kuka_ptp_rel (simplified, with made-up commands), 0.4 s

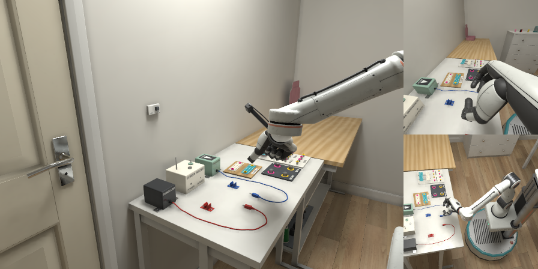R joints -27 5 113 -82 84 133, 616 46 182, 58 -11 -81, -7 -99 9, 20, tips 24 36 155, 24 93 156, 9 62 105, -14 57 94, -31 55 85. Torso joints 351. Base. Camera 209 851 528, 62 -74 -28, -77 -64 -2

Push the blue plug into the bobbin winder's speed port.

PTP_REL {A1 5.06, A2 6.96, A3 0.00, A4 7.19, A5 -10.58, A6 1.79}
GRIP(14.5)
SET_thumb({thumb_x -0.1, thumb_y 3.0, thumb_z 0.0})
SET_index({index_x 0.4, index_y 0.0, index_z -0.3})
SET_middle({middle_x 0.1, middle_y -0.3, middle_z 0.3})
SET_ring({ring_x -0.4, ring_y 0.1, ring_z 0.1})
SET_little({little_x 0.6, little_y 0.3, little_z 0.0})
